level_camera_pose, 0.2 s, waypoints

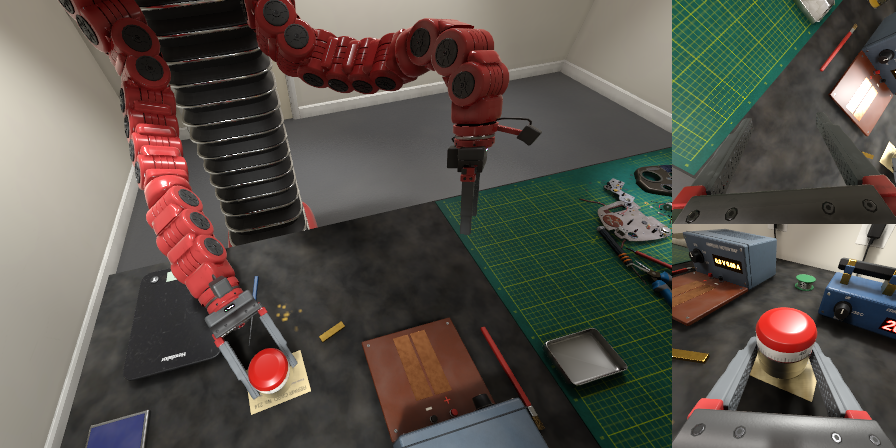R -132 526 136, 58 39 -72, -78 0 -63, 61. L 229 440 383, 6 89 -44, -46 -37 -81, 80. Camera 1356, -4 76 65, 100 5 0
R467632284558539428422500437061 L557610346506589456454463419080

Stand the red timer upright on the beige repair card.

R467635284558539428422500437051
